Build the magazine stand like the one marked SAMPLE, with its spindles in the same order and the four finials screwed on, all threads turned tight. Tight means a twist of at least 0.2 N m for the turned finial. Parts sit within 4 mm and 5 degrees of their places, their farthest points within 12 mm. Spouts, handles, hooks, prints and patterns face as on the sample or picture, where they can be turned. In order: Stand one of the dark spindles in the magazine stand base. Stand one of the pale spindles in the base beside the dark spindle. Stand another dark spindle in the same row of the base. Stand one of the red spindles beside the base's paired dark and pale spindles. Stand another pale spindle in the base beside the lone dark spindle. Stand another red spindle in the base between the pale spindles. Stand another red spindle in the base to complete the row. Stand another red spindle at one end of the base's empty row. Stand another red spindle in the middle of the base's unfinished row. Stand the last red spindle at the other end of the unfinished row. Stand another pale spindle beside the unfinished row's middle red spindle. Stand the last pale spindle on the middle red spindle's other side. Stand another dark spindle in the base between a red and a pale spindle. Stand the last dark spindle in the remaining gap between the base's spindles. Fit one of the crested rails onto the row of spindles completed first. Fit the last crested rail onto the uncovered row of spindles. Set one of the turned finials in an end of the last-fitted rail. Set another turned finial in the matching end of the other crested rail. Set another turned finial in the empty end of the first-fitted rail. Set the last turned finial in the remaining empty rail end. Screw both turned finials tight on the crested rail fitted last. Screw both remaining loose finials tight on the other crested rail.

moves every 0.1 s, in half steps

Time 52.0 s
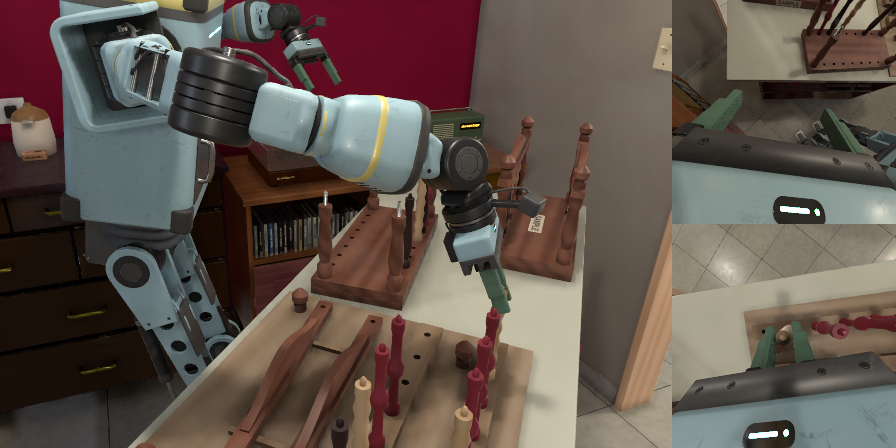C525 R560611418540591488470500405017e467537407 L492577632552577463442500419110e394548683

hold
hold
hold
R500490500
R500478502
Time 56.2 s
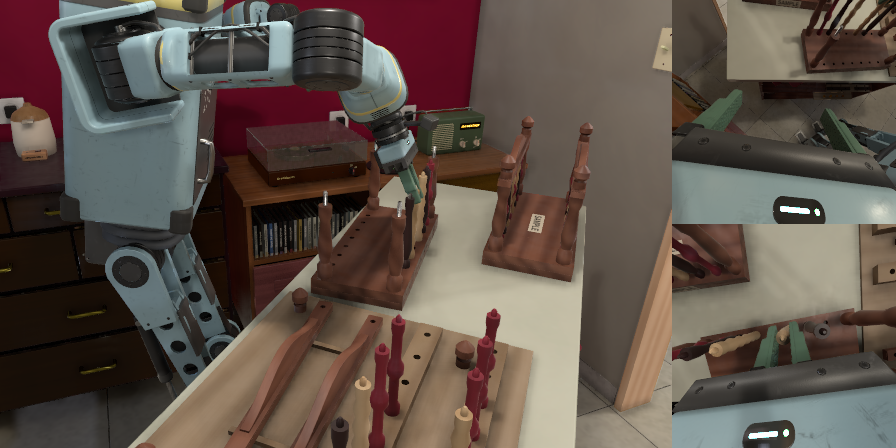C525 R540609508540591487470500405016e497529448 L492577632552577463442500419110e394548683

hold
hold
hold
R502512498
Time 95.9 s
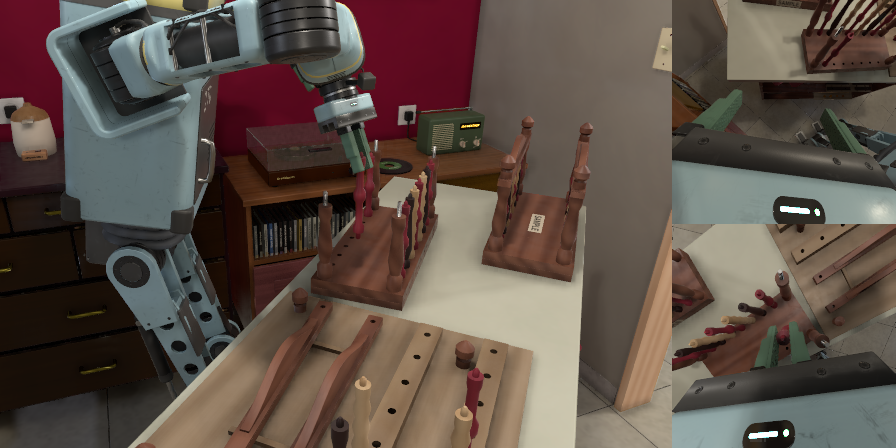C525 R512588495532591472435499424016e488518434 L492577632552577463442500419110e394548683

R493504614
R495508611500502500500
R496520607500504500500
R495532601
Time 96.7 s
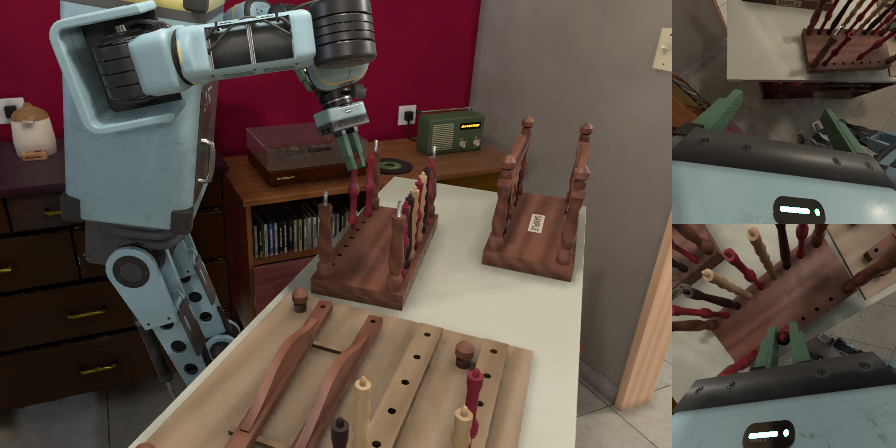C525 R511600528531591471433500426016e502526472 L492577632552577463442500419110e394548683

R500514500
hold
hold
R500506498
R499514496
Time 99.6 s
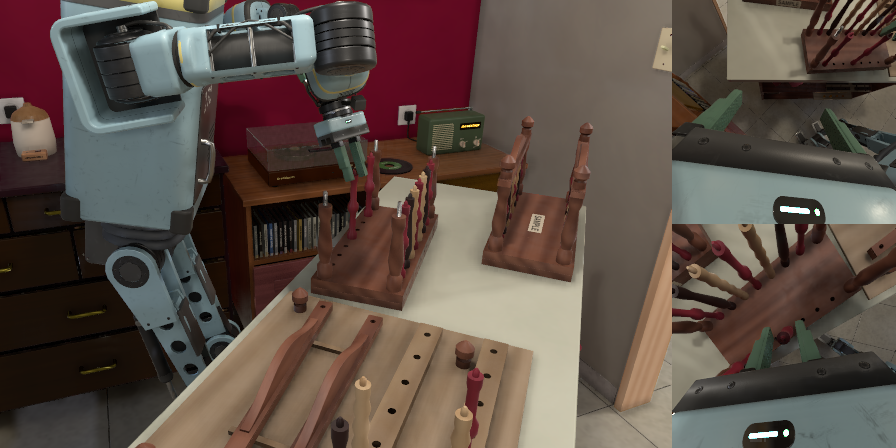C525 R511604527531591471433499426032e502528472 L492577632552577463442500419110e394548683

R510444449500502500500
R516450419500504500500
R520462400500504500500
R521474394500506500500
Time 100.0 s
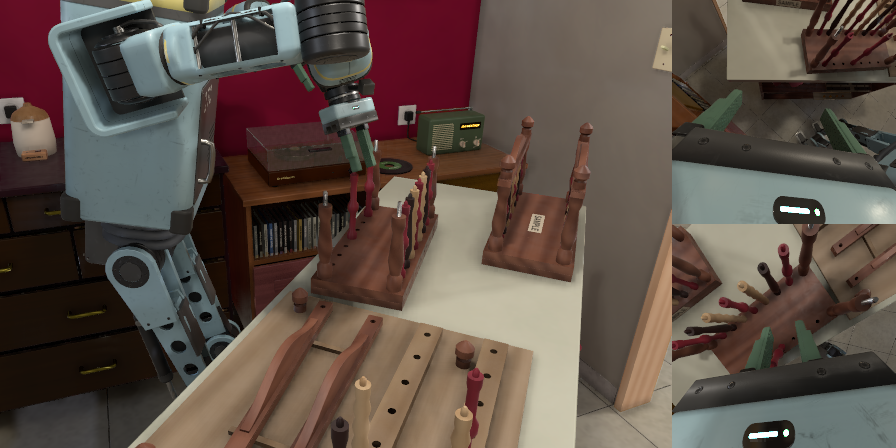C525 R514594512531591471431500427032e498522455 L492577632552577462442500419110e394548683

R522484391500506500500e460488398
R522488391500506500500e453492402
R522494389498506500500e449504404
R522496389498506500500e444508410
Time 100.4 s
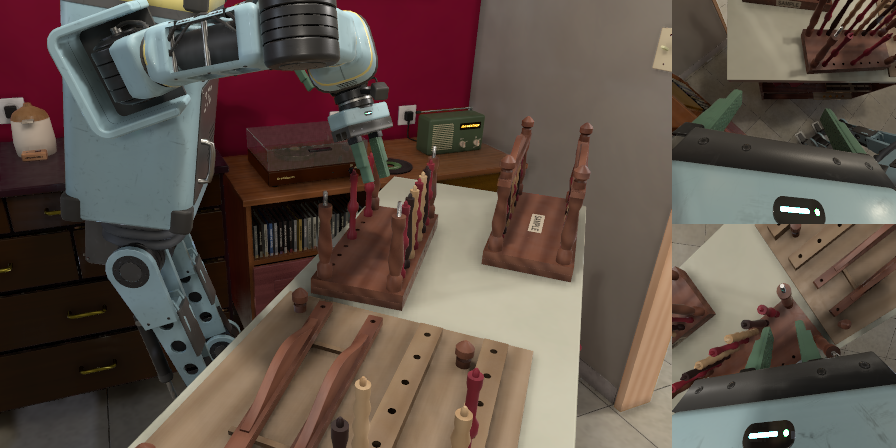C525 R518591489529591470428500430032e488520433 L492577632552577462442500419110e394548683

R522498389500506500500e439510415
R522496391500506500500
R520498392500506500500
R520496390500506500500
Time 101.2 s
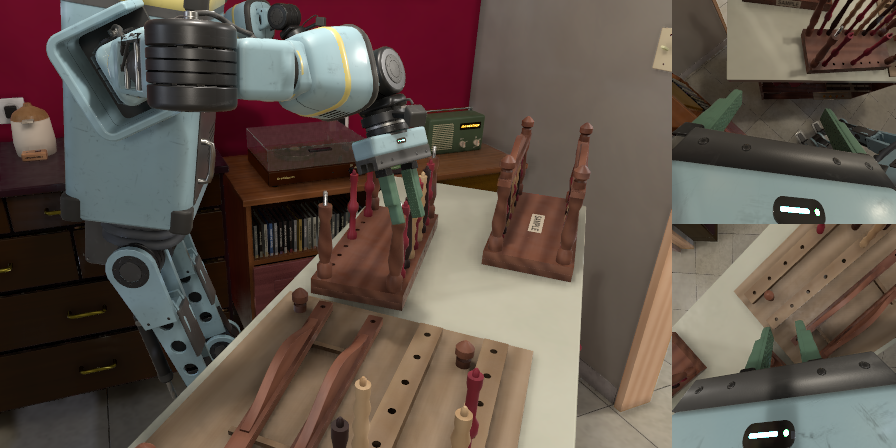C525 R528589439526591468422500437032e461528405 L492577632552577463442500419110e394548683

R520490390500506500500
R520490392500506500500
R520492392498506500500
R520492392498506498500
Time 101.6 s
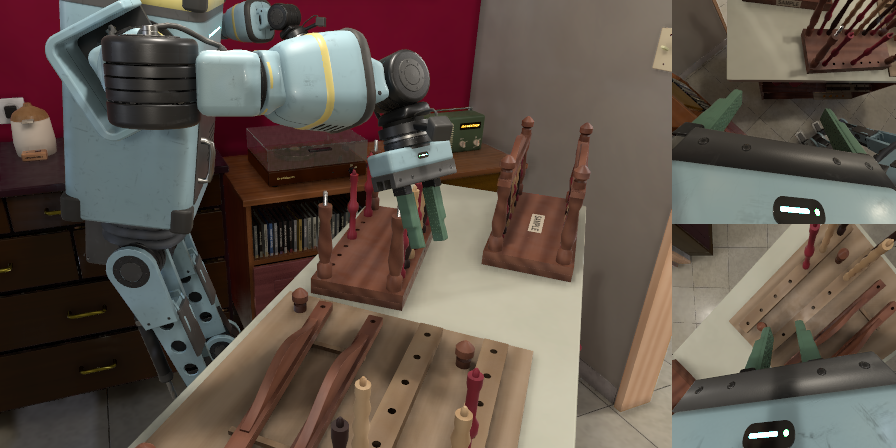C525 R532587416524591467420500440032e452531400 L492577632552577463442500419110e394548683

R520494392500506498500
R520496392500506500500
R520502392500506500500
R521508394500506498500
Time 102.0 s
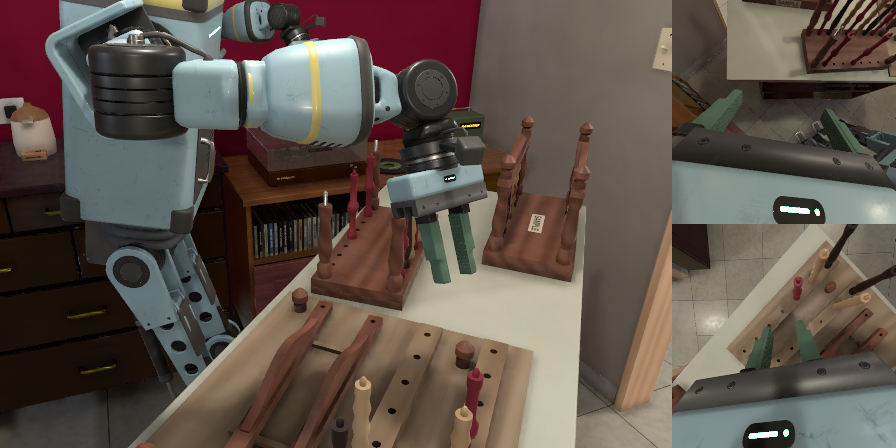C525 R537587392523591466417500444032e449533398 L492577632552577463442500419110e394548683

R521520395498506498500e511498504
R521530404498504500500
R515542427
R510550451500502498500
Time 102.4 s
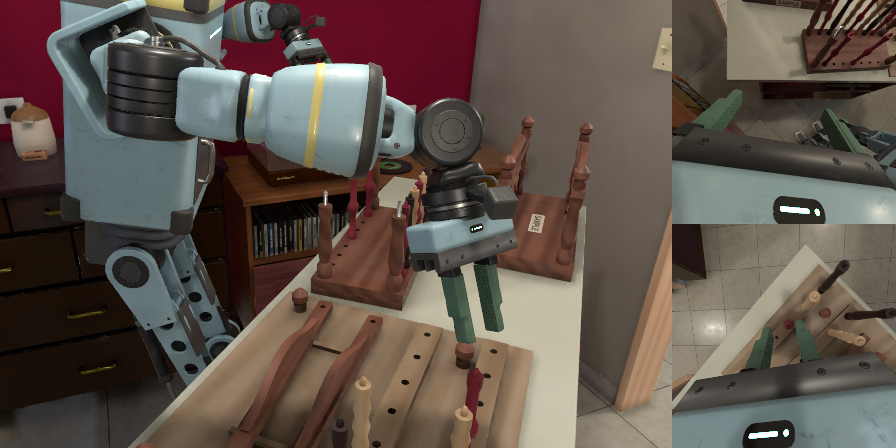C525 R540593375522591465416500446032e452534399 L492577632552577463442500419110e394548683

R505544476
R503530493
R500514502
hold
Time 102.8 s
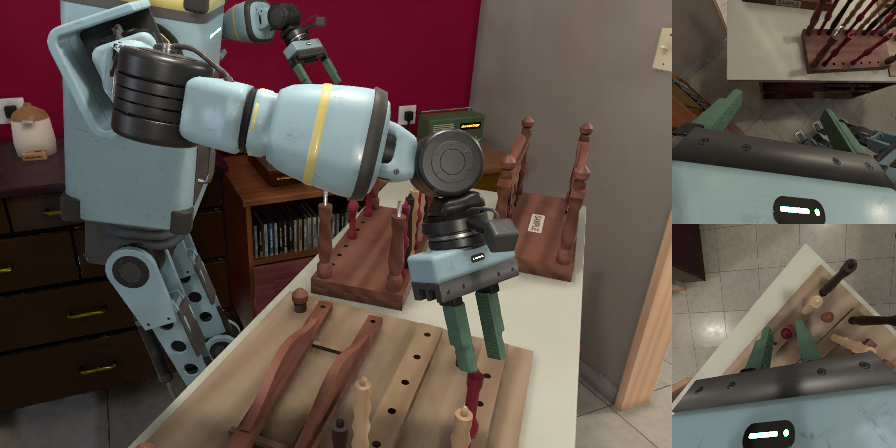C525 R541600372522591465415500447032e454535400 L492577632552577463442500419110e394548683

hold
hold
R500510500
R500522500
R500538500
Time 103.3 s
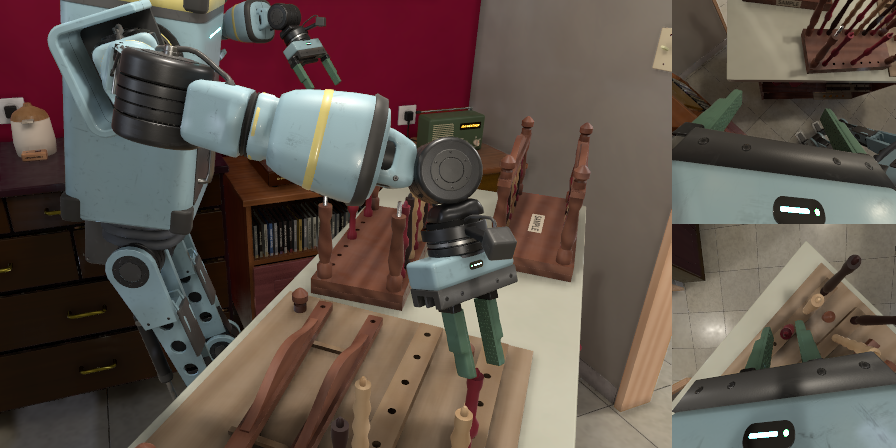C525 R541603372523591465415501447032e454536400 L492577632552577463442500419110e394548683

R500548500
R500542500
R500528500
R500514500
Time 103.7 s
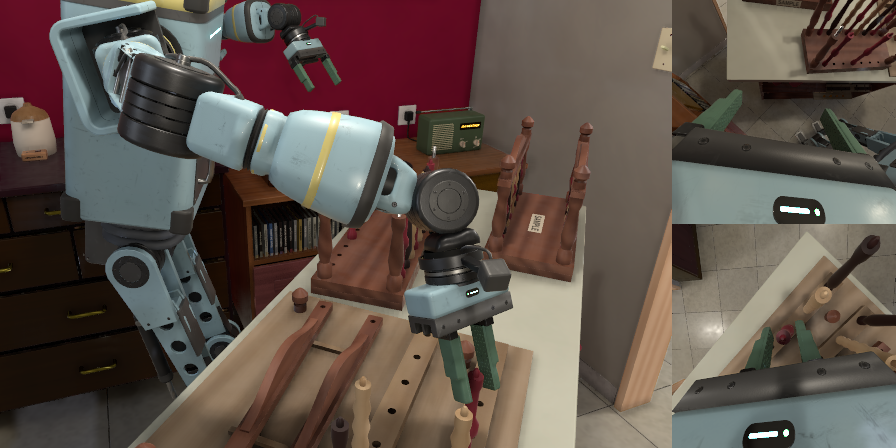C525 R540611372522591465415500447032e456538401 L492577632552577463442500419110e394548683

hold
hold
R500500500500500500468
hold
hold
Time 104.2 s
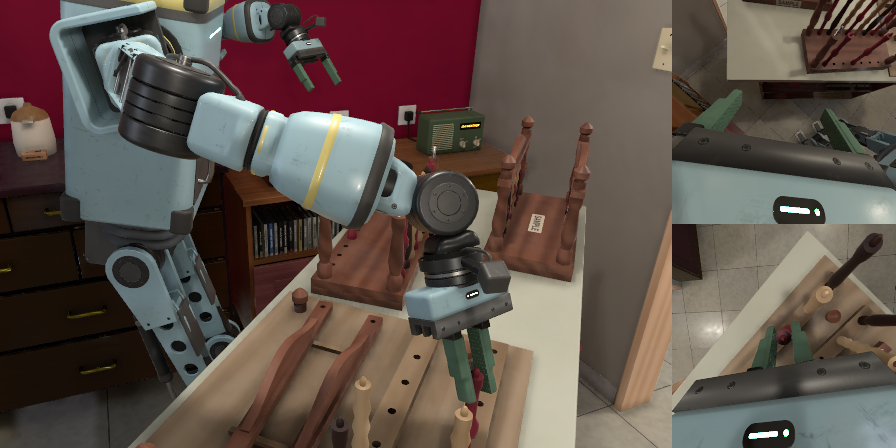C525 R541611372523591465415501447017e456538401 L492577632552577463442500419110e394548683

hold
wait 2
R500490500
R500476500
R501456506
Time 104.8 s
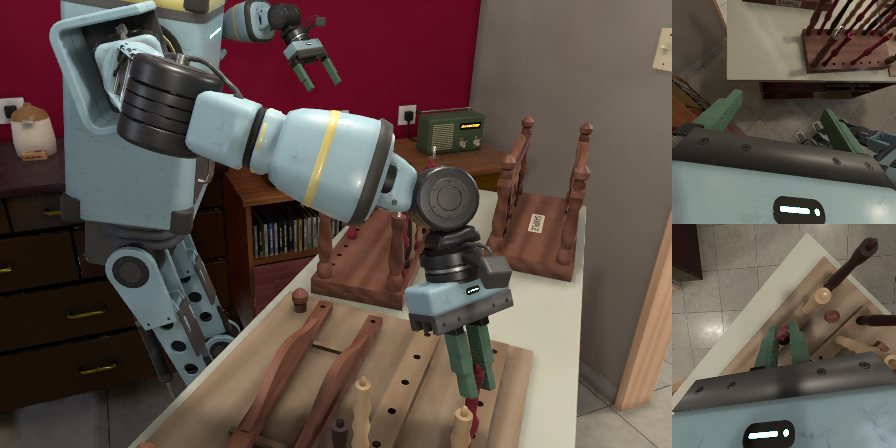C525 R541609372523591465415501447016e455538400 L492577632552577463442500419110e394548683

R497444515
R490440541
R484444569500498502500e476484491
R478456590e478486492
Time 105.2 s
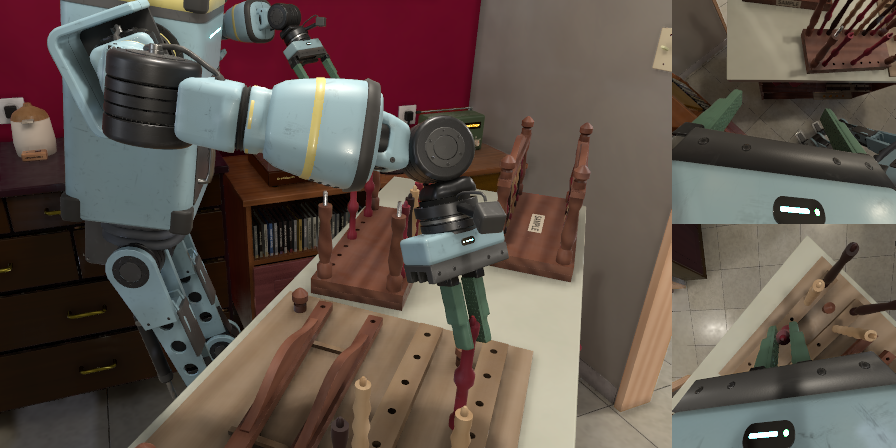C525 R539597381523591465416500446016e451535399 L492577632552577463442500419110e394548683

R472470602
R469482607500498500500
R467490607
R467494607500498502500
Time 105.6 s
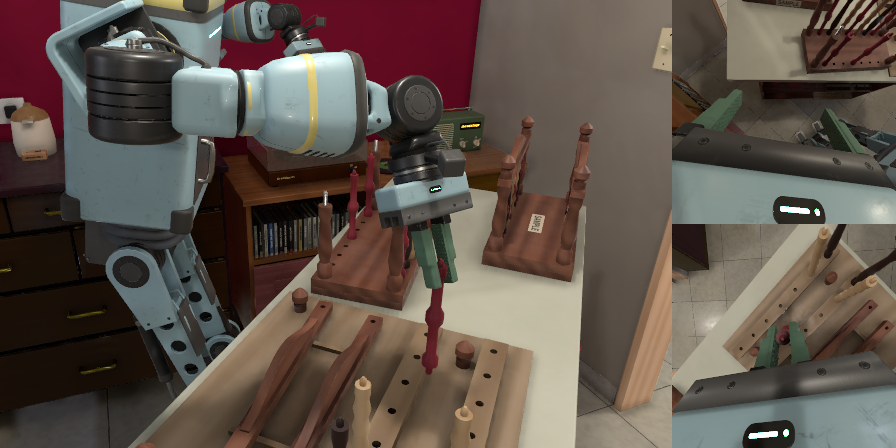C525 R533592400523591465416500445016e447534397 L492577632552577463442500419110e394548683

R468496609500496502500
R470498611e522484510
R472500612502498500500
R476498611502498500500
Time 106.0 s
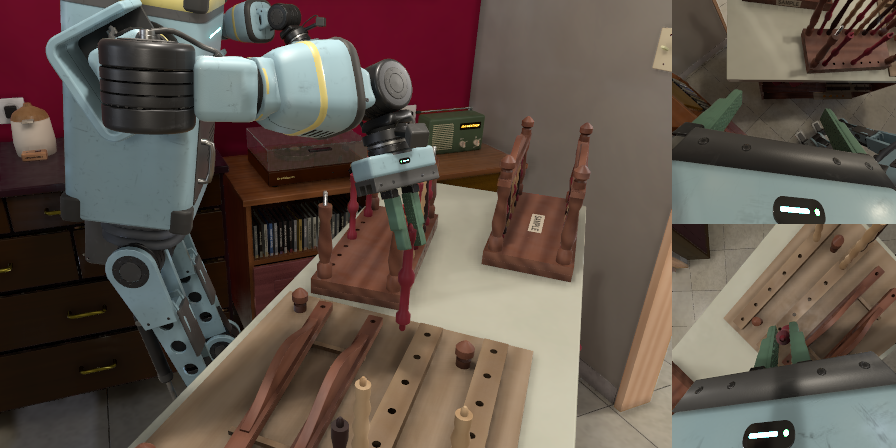C525 R526591426524591465418500443016e452532399 L492577632551577463442500419110e394548683

R479496613
R483494612500498502500
R485492614500496502500e566468543
R485492612e568466551
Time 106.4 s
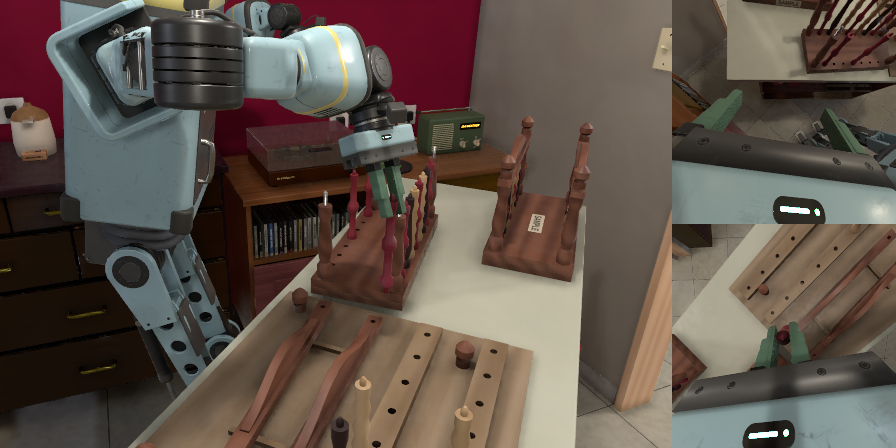C525 R522590447524591466418500442016e465527407 L492577632552577463442500419110e394548683

R483492612500498500500e570468561
R479494613500498500500e572474569
R474496612502496500500e566478572
R465502605e560484573
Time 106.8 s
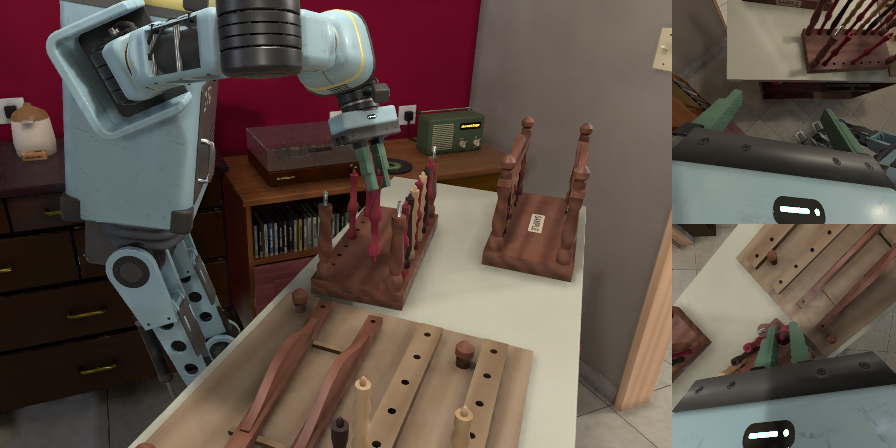C525 R517588473525591466420500440016e480521421 L492577632551577463442500419110e394548683

R454506600e555486576
R439518590500498500500
R434530577
R444544555500498502500
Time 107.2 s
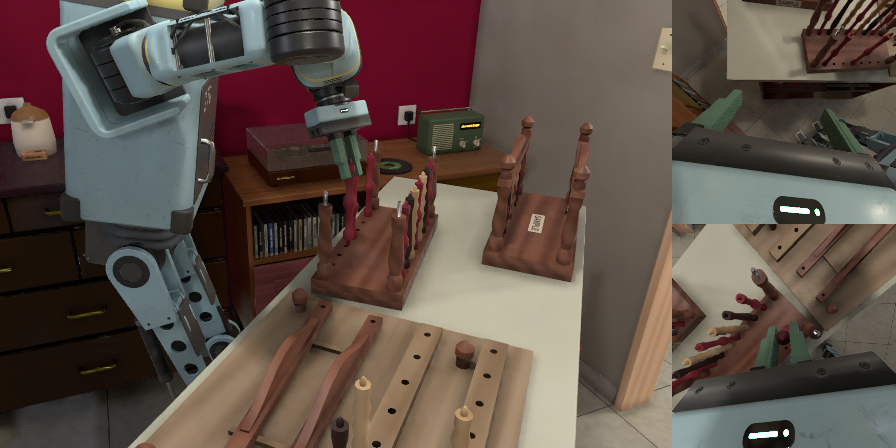C525 R505592493526591466420500439016e491520438 L492577632552577463442500419110e394548683

R460552533
R481546514
R495532503
R500514500
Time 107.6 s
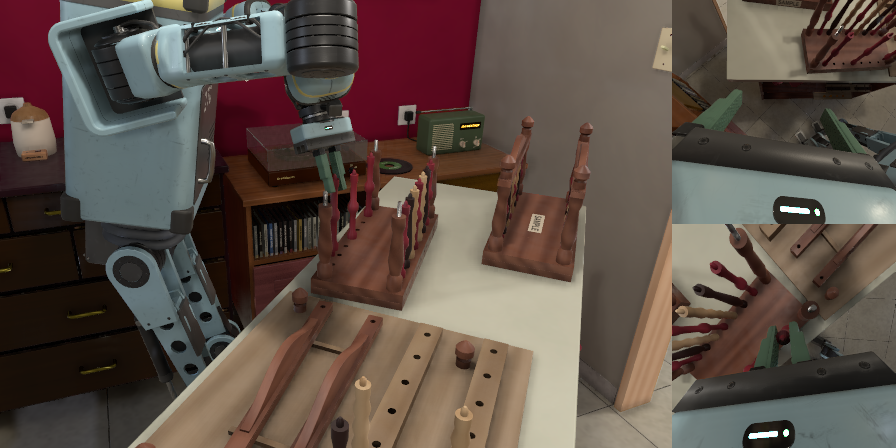C525 R500601497525591467421499439016e495525444 L492577632552577463442500419110e394548683

hold
hold
R500506502
R500512502
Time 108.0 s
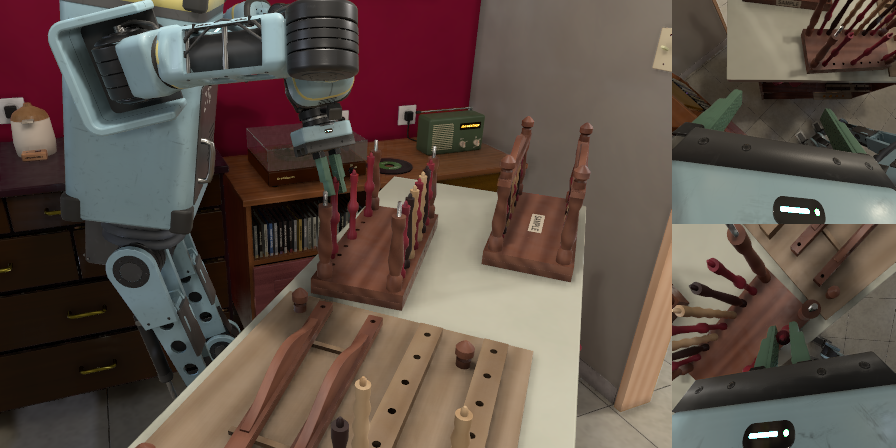C525 R500602497525591467421500439016e495525444 L492577632552577463442500419110e394548683

R500516500
R500516500
R500516500
R500516500
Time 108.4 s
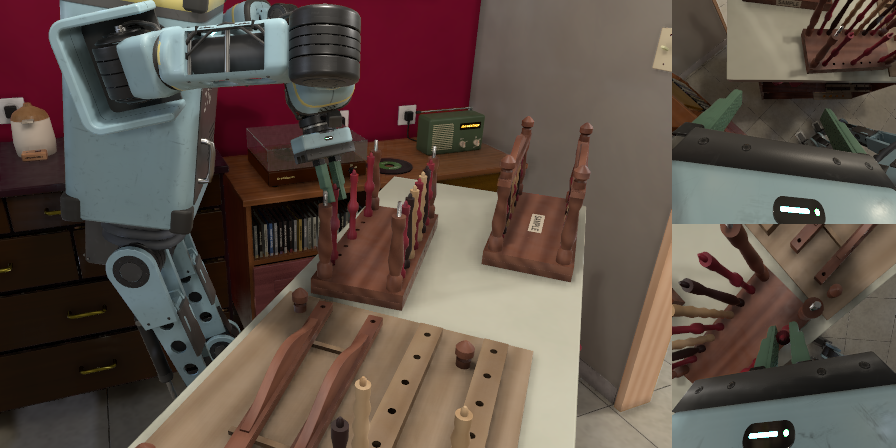C525 R500605497525591467421500439016e496528445 L492577632552577463442500419110e394548683

R500520500
R500526500
R502530500e505512505
R504528497
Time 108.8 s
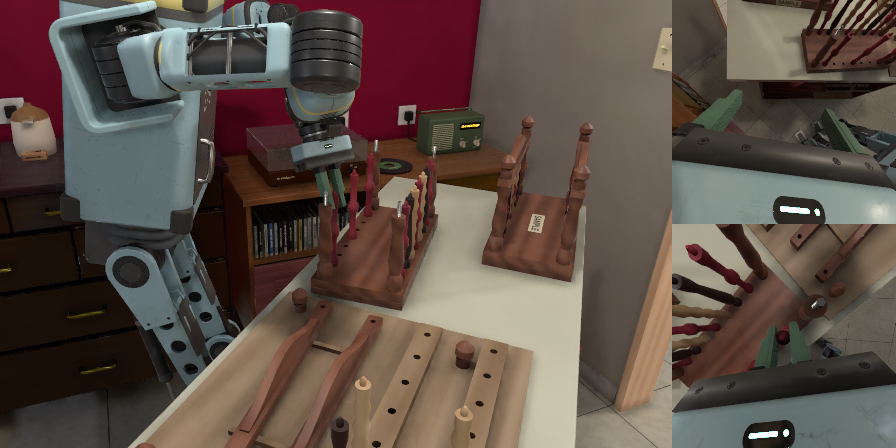C525 R500609497525591466421499439016e497530446 L492577632552577463442500419110e394548683

R504522497
R501522496
hold
hold
R498508498
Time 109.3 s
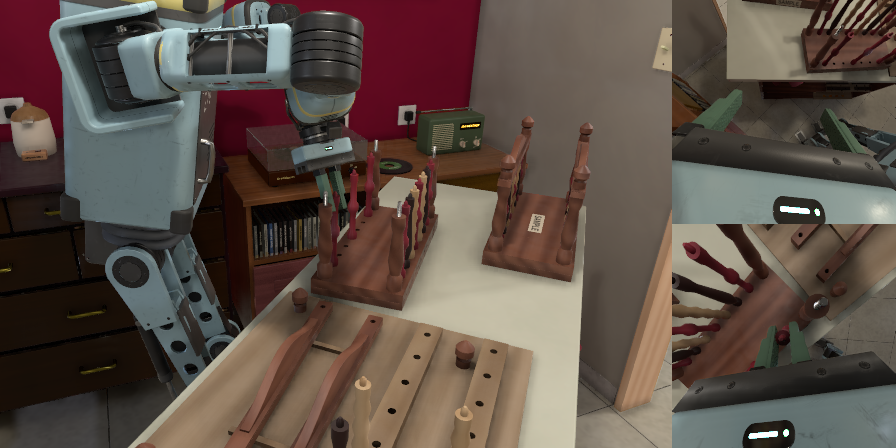C525 R500610497526591467421500439016e497530446 L492577632551577463442500419110e394548683

R496504499500500500516
hold
hold
R500498500
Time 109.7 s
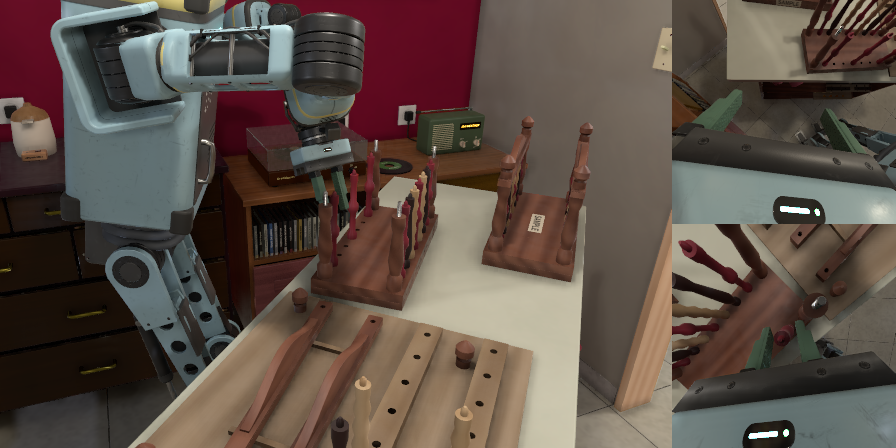C525 R500610497526591467421500439032e497531446 L492577632552577463442500419110e394548683

hold
hold
hold
R500490500
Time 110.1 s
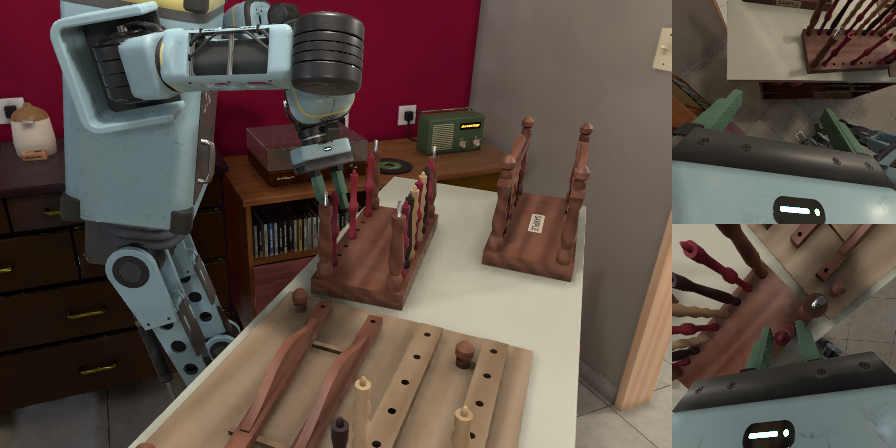C525 R500610497526591467421500439032e497530446 L492577632552577463442500419110e394548683

R500478500
R501456496
R503440487
R511432465
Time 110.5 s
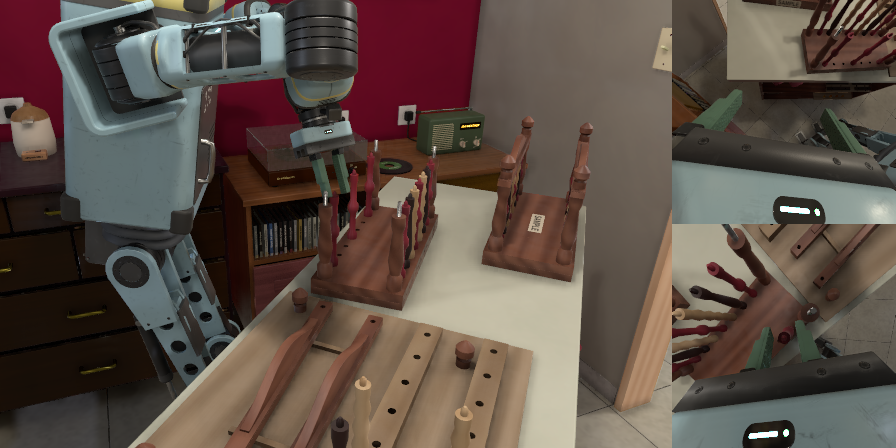C525 R500600495526591467421500439032e495525443 L492577632552577463442500419110e394548683

R518434439
R521448416500502502500
R522464401e426488401
R518476392500504500500
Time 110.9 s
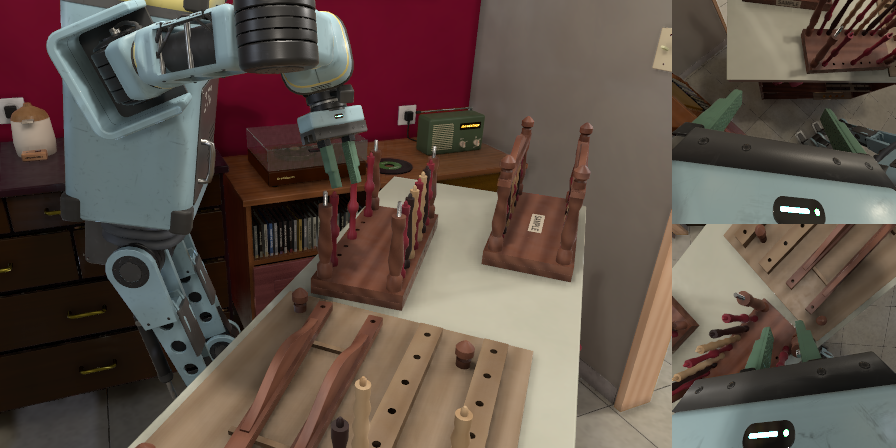C525 R505590477525591467420500440032e482520424 L492577632552577462442500419110e394548683

R514484391
R510492390
R507496388498502500500
R505498387498504500500
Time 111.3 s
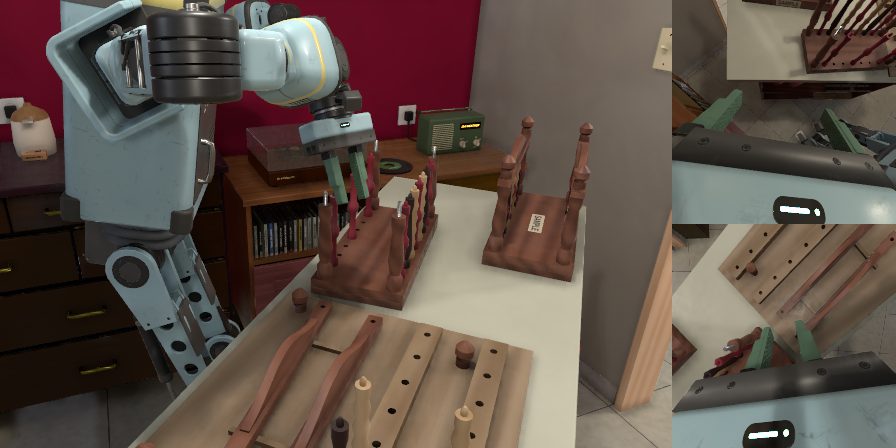C525 R507588453524591467419500441032e462526405 L492577632552577462442500419110e394548683

R505498389
R503498389500502500500
R503496389500502498500
R501496389
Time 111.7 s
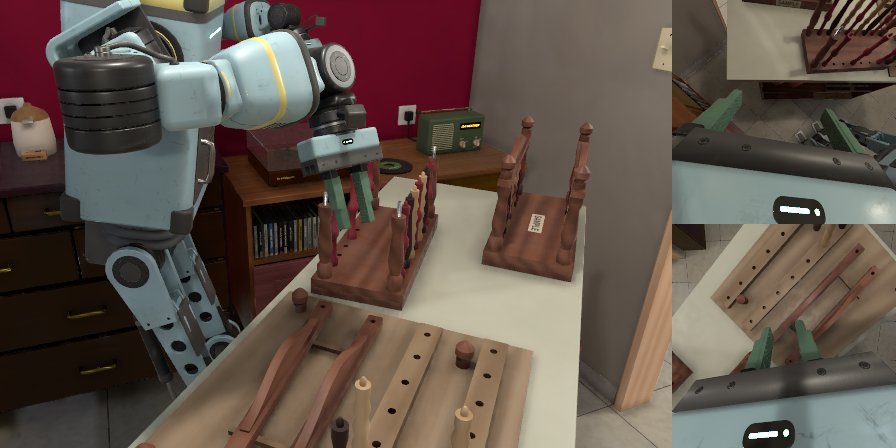C525 R507587430525591466418501442032e441536395 L492577632552577462442500419110e394548683

R503494389498502500500
R503496389498504500500
R504496391
R502496391500502500500e457526499
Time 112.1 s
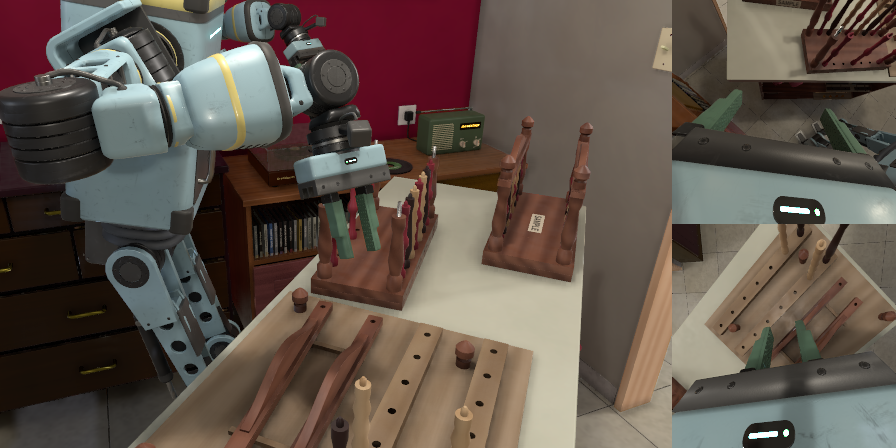C525 R508587409524591466417500444032e427543393 L492577632552577463442500419110e394548683

R503498389500502500500e465524501
R504504391e474520501
R504508393500502498500e482512502
R503522395e488508501
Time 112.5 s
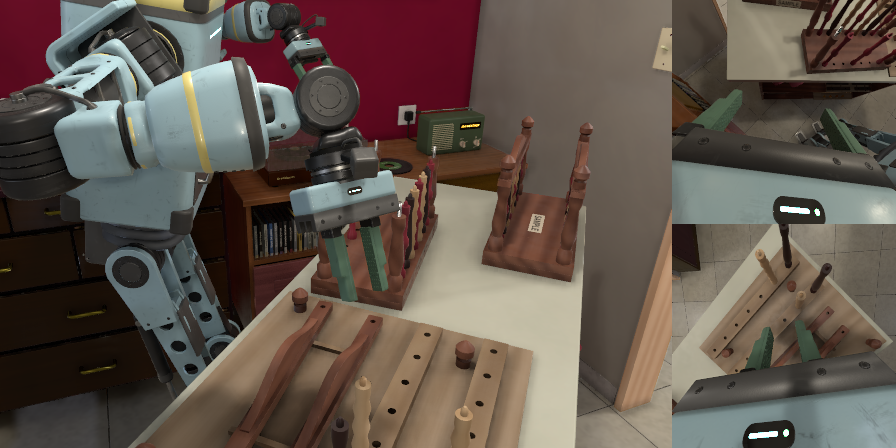C525 R509588383523591466416501445032e421547393 L492577632552577463442500419110e394548683

R504532401498502500500e495506503
R502546424498502500500
R502550451
R499544478
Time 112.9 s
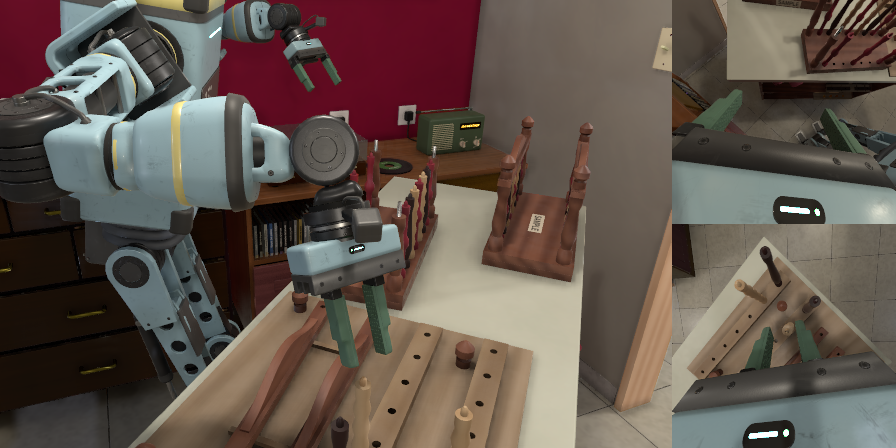C525 R509597368523591465416500446032e420548393 L492577632552577463442500419110e394548683

R501528494
R502512502
R500504502
hold
hold
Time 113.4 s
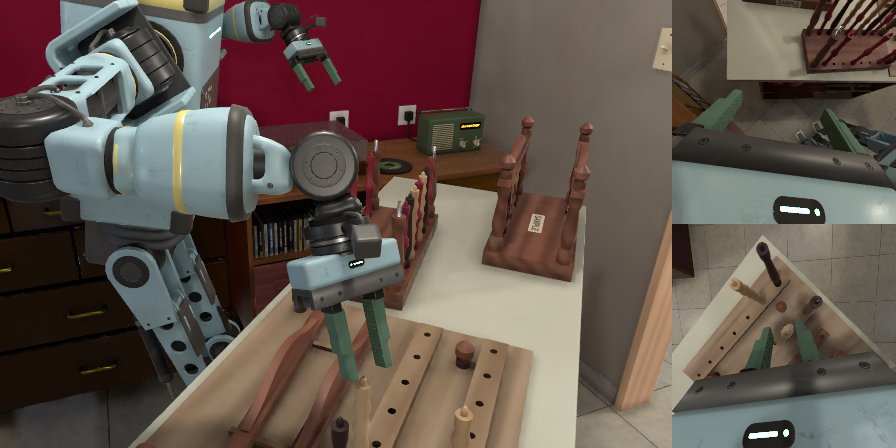C525 R509600368523591465416501446032e420548393 L492577632552577463442500419110e394548683

R500510500
R500522500
R500538500
R500548500
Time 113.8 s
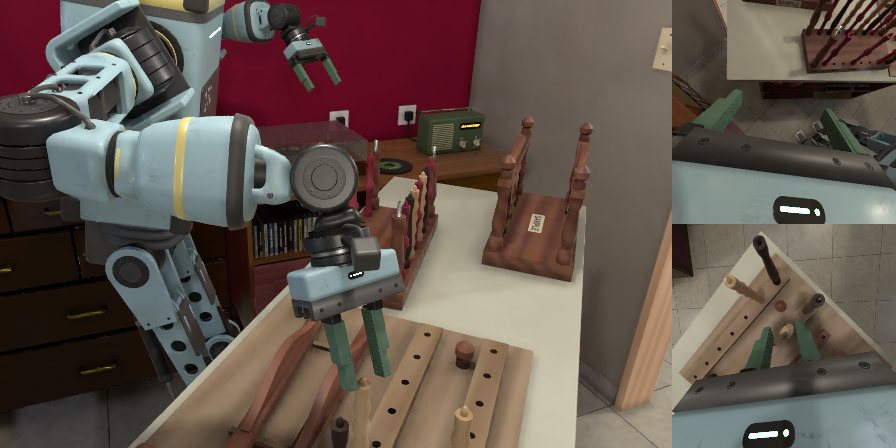C525 R509604368523591465416501446032e421547393 L492577632552577463442500419110e394548683

R500544500
R500530500
R500514502
hold
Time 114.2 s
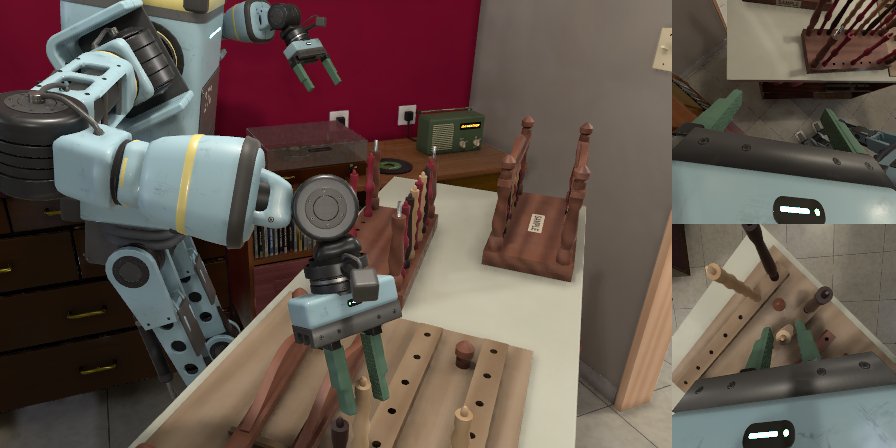C525 R509611368523591465416501446032e422547393 L492577632552577463442500419110e394548683

hold
R500498500500500500468
hold
R500500500
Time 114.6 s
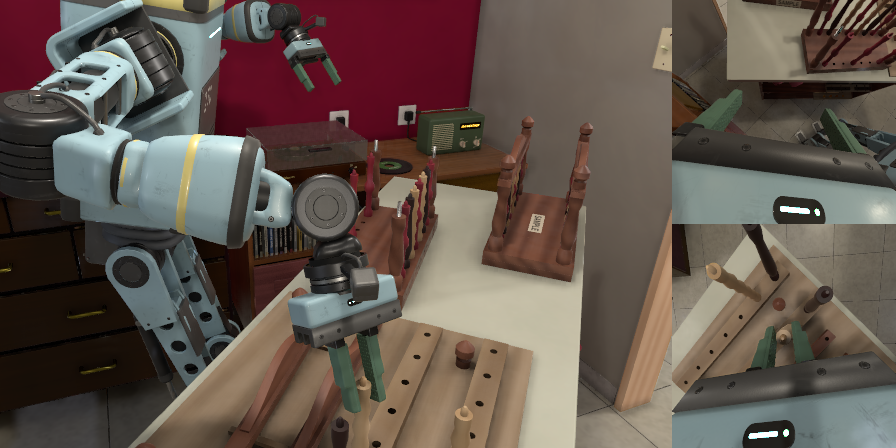C525 R509611368523591465416501446022e422547393 L492577632552577463442500419110e394548683

hold
hold
hold
R500490500
R502478500
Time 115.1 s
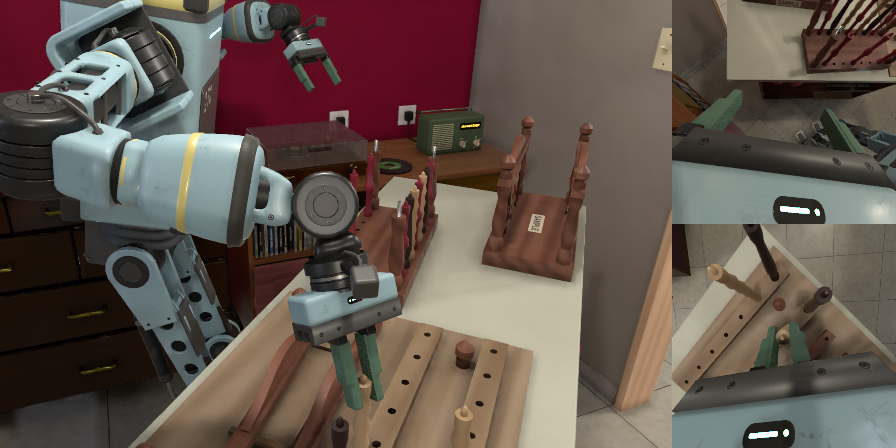C525 R509610368523591465416501446016e422547393 L492577632552577463442500419110e394548683

R503460505
R503446514
R506440540
R508444568500498500500
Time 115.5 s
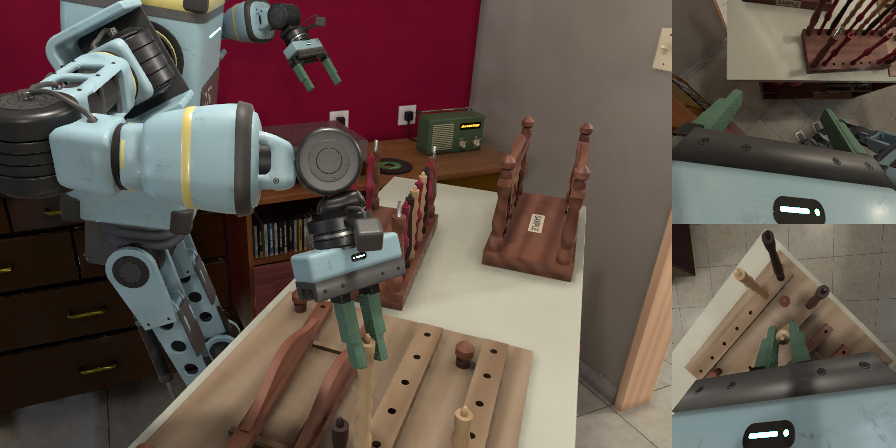C525 R510600372523591465416501446016e421546393 L492577632552577463442500419110e394548683

R509456590500494500500
R505468603500494500500
R502480608500492502500
R500486608500492502500
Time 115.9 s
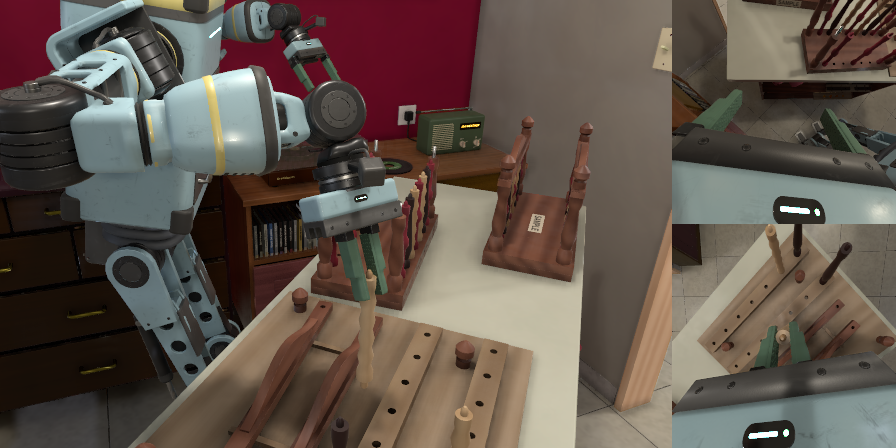C525 R511592393525591466418500442016e424544393 L492577632552577463442500419110e394548683

R497494611502492500500
R497496611502492500500
R497498611500490500500
R499500611500490502500
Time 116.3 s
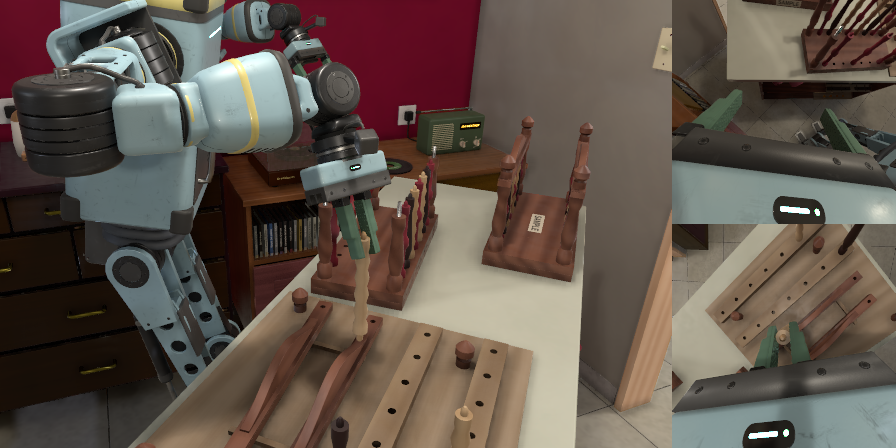C525 R510591420527591468423500436016e431541393 L492577632552577463442500419110e394548683

R501500612500492500500
R501500612500492500500e580464522
R503502612502492500500e583456527
R509500611502492500500
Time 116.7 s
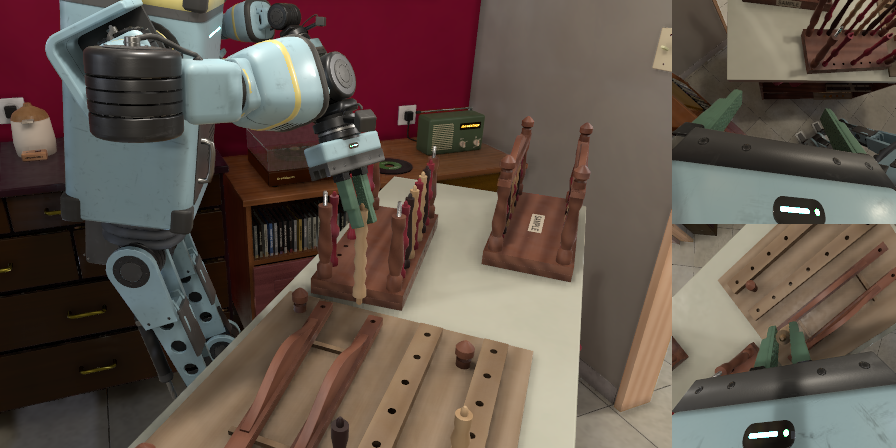C525 R511591443529591469427501432016e447534398 L492577632552577463442500419110e394548683

R511502610500490502500
R517498611500490500500
R521498610502492500500e596464568
R525498609502492500500e592466577
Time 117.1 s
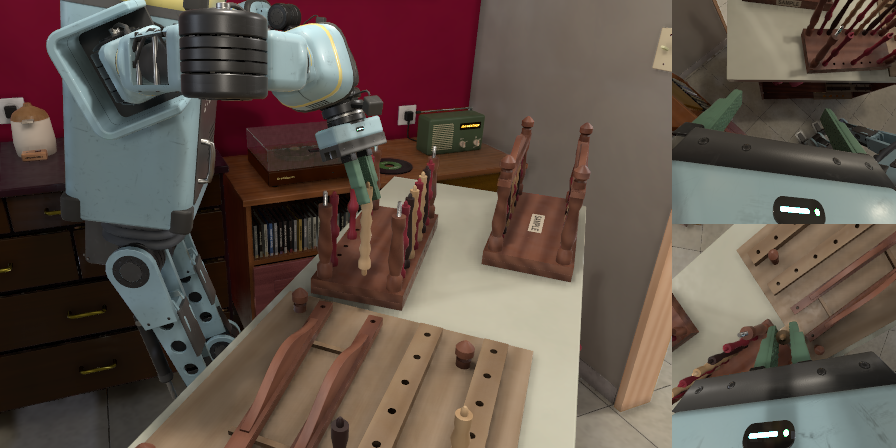C525 R514591467531591471431500428016e469526410 L492577632552577463442500419110e394548683

R531496608500492500500
R535496607500490502500
R539494606502490500500
R538492604502492500500
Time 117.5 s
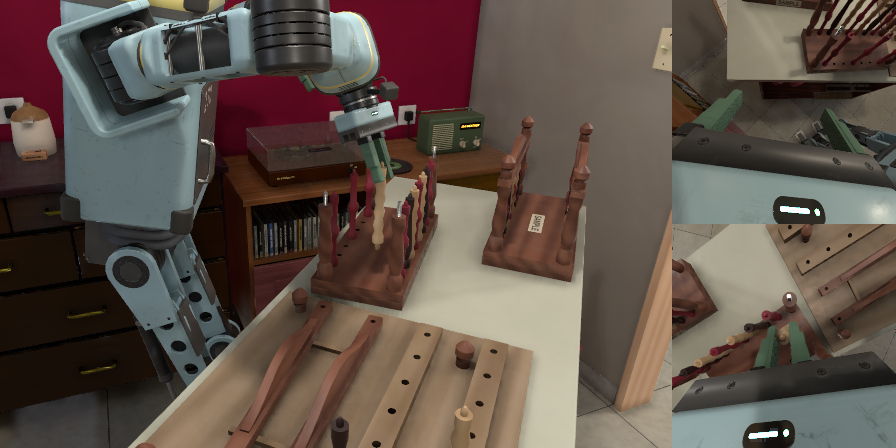C525 R522590489532591473436500423016e486522429 L492577632552577463442500419110e394548683

R536492605500492500500e553488595
R532494606500490500500e545488597
R525494607500490500500
R512496608502490500500
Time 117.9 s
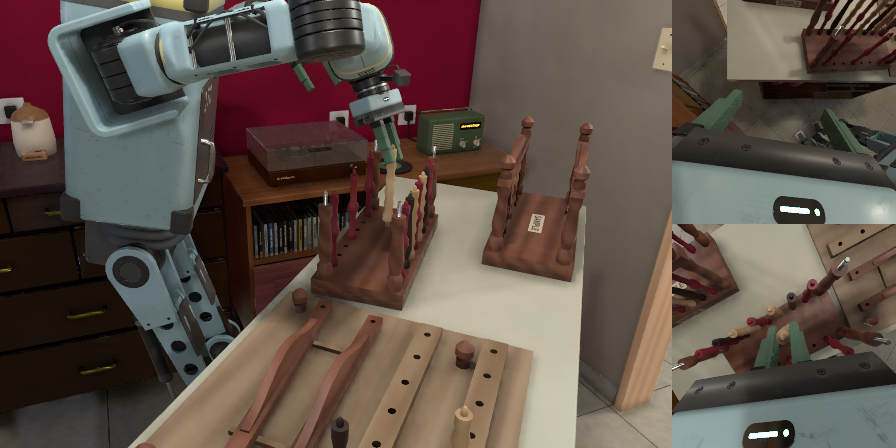C525 R528589512533591475441499419016e496520450 L492577632552577463442500419110e394548683

R490500606502492498500
R468508603500492498500
R450518592500492500500
R441528578500494500500
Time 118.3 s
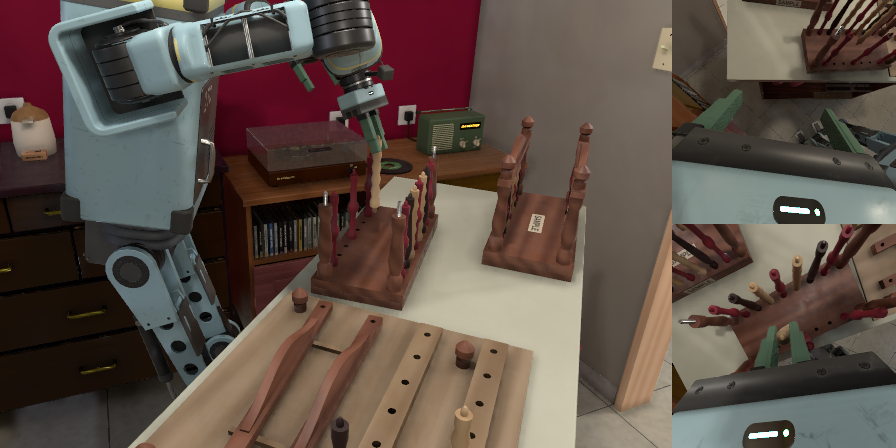C525 R521591533535591477446500416016e501522469 L492577632552577463442500419110e394548683

R448542554500496500500
R463548530
R480544512
R495530503
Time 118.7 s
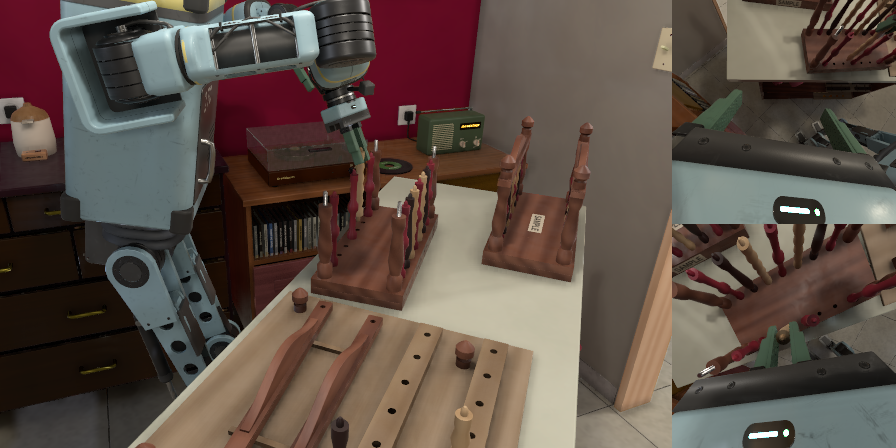C525 R514600539535591477447499415016e502527479 L492577632552577463442500419110e394548683

R500514500
hold
hold
R500506500
R498514500
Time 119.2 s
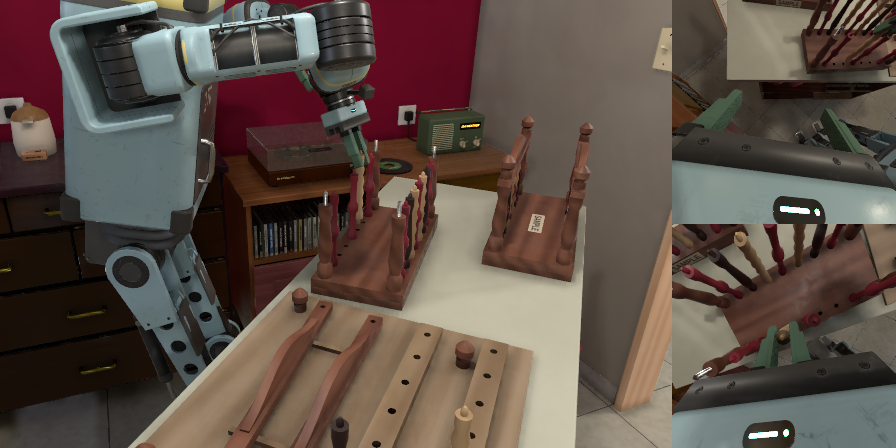C525 R514602539535591477447500415016e502528479 L492577632552577463442500419110e394548683

R498516498
R500516498
R500516500
R500516502
